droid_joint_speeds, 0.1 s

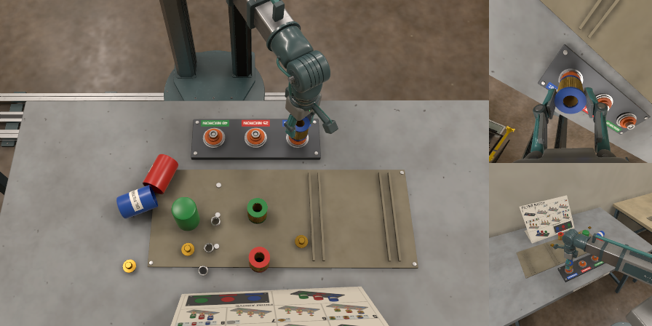R joints -29 88 66 59 0 -88 -11, 561 284 84, 0 0 -100, 64 -77 0, 48. Torso joints 698. Base. Camera 1167 167 1167, -42 -2 -91, 0 100 -2

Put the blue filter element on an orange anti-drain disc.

[0.00, -0.02, 0.000, 0.000, 0.00, 0.02, 0.00, 0.57, 0.000, 0.000, 0.000, 0.00]
